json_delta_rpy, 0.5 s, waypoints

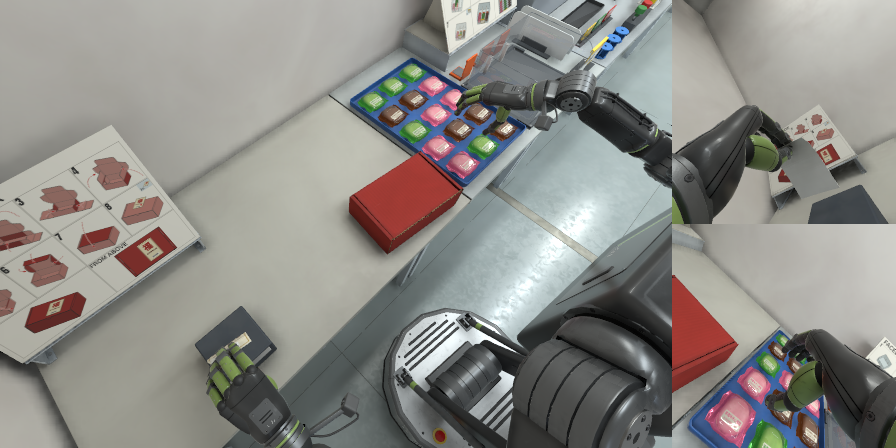R 497 -252 950, 29 12 -95, 89 34 32, 73, tips 15 3 124, 21 91 126, 4 91 125, -12 91 122, -27 92 108. L 355 510 991, 90 11 -42, -42 -6 -91, 0, tips 15 -41 123, 21 -51 125, 5 -54 124, -13 -48 122, -28 -51 109. Base. Camera 181 429 1597, 39 -29 -87, -60 -80 0

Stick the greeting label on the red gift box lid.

{"right": {"position": {"x": 0.6, "y": 0.0, "z": -0.3}, "grip": 0.75, "thumb": {"thumb_x": 0.0, "thumb_y": -0.1, "thumb_z": 0.0}, "index": {"index_x": -0.1, "index_y": -0.3, "index_z": -0.8}, "middle": {"middle_x": 0.0, "middle_y": -0.5, "middle_z": -0.1}, "ring": {"ring_x": 0.0, "ring_y": 0.2, "ring_z": 0.0}, "little": {"little_x": 0.1, "little_y": -0.3, "little_z": 0.2}}, "left": {"position": {"x": 36.4, "y": -64.3, "z": 5.4}, "rotation": {"roll": 0.3, "pitch": 0.2, "yaw": 0.0}, "thumb": {"thumb_x": 1.2, "thumb_y": -10.9, "thumb_z": -3.8}, "index": {"index_x": -0.6, "index_y": 9.3, "index_z": -4.1}, "middle": {"middle_x": -0.3, "middle_y": 2.3, "middle_z": -0.9}, "ring": {"ring_x": 0.0, "ring_y": 0.1, "ring_z": 0.0}, "little": {"little_x": 0.0, "little_y": -0.4, "little_z": 0.0}}, "base": {"forward": 0.3, "left": 0.0, "turn_left": 0.0}}
